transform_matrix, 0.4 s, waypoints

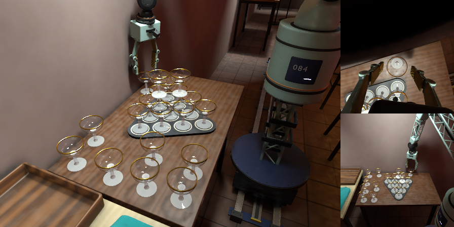R 265 -741 146, -5 -11 -99, -91 42 0, 106. Base. Camera 1268 -163 647, -75 -33 -57, -40 92 0
matrix: -0.420 -0.906 -0.051 0.265 -0.900 0.423 -0.109 -0.741 0.121 0.000 -0.993 0.146; gripper: 0.106
base: 0.000 0.000 0.000

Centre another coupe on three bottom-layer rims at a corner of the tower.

matrix: -0.419 -0.907 -0.051 0.264 -0.900 0.422 -0.109 -0.740 0.120 0.000 -0.993 0.101
